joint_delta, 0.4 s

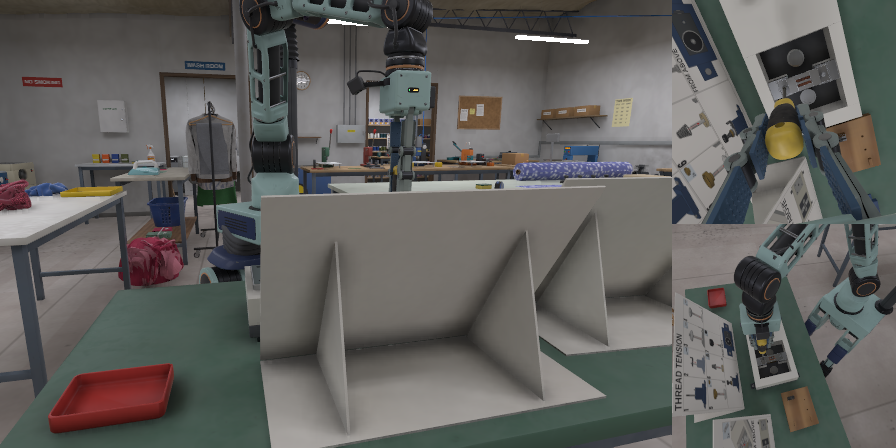R joints 46 26 51 90 -22 73 132, 517 -76 246, 0 -1 -100, -83 56 -1, 31. Torso joints 359. Base. Camera 960 -654 318, -71 68 -20, 69 72 0

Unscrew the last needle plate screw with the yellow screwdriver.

R571556627501420530006469 B500500500
